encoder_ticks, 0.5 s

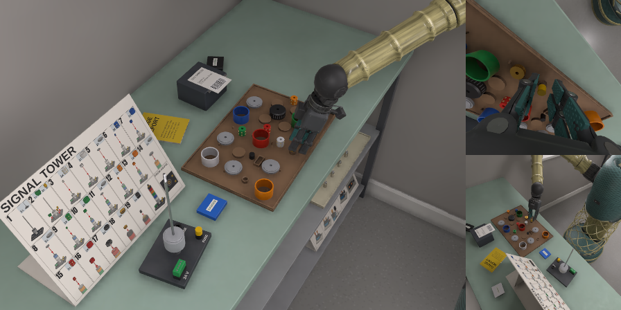R joints 130 46 45 116 -79 -55 34, 714 -204 55, 23 12 -97, -43 90 0, 28. Torso joints 517. Base. Camera 307 757 1122, 37 -57 -74, -84 -54 0
3529,2574,2564,3369,1146,1426,2439,28,517,0,0,2048

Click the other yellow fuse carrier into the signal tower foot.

3521,2573,2559,3372,1133,1437,2447,28,517,0,0,2048
